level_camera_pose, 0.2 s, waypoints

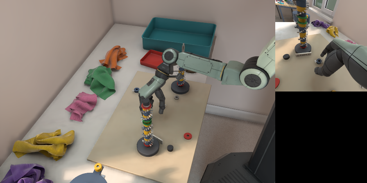R 25 882 808, 11 94 -33, -96 1 -29, 33, tips 20 20 148, 19 92 150, 8 53 89, -13 49 80. Camera 960, -3 68 73, 100 5 0
R506721452511594467404501471033t500500500i500500500m500500500r500500500

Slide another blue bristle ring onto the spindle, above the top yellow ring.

R502726451512594467406500465032i500499500
